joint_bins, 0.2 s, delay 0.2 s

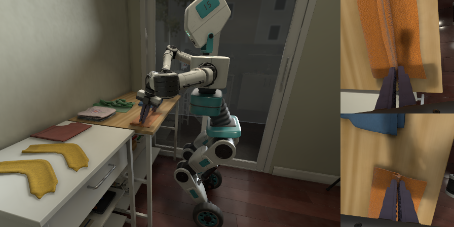R joints 111 -2 -111 108 -93 68 18, 381 56 791, 30 0 -96, -96 -2 -30, 4. L joints 87 72 -93 139 69 -80 -21, 378 265 791, 30 0 -95, -95 -1 -30, 6. Torso joints 239. Base. Camera 4 1094 1163, 23 -91 -34, -97 -25 3

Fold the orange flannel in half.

128 128 128 128 128 128 128 3 128 128 128 128 128 128 127 15 128 128 128 128
